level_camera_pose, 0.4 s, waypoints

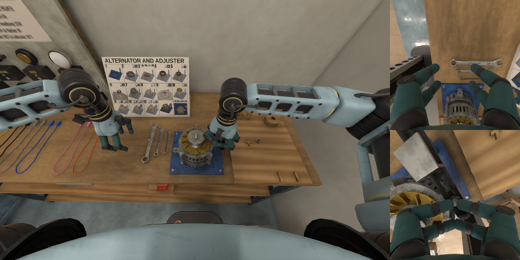R 91 446 258, -2 100 -3, 86 0 -50, 3, tips 19 -9 108, 19 10 108, -19 4 107, -19 -5 107. L -258 414 253, 0 100 1, 1 -1 100, 55, tips 19 35 132, 19 -36 131, -19 -35 131, -19 35 131. Base. Head 0 54. Camera 578, 0 81 58, 100 0 0
R523612314498600497586500450003t500500500i500500500m500500500r500500500 L435604313500600501501499600055t500500500i500500500m500500500r500500500 B500500500 E500500

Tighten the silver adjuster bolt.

R523612314498600497587500451008t500497500i500504500m500503500r500497500 Lt500501500
